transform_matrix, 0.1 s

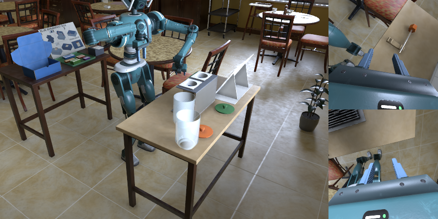R 329 -279 391, 0 1 -100, 4 -100 -1, 49. L 338 179 128, -25 56 -79, 91 42 1, 55. Base. Camera 1453 -1542 1009, -51 69 -51, 80 60 1
right matrix: 0.999 0.039 0.001 0.329 0.039 -0.999 0.006 -0.279 0.001 -0.006 -1.000 0.391; gripper: 0.049
left matrix: -0.339 0.907 -0.249 0.338 0.717 0.421 0.556 0.179 0.610 0.010 -0.793 0.128; gripper: 0.055
base: 0.000 0.000 0.000

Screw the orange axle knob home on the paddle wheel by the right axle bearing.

left matrix: -0.568 0.702 -0.428 0.342 0.553 0.712 0.434 0.203 0.610 0.010 -0.793 0.106
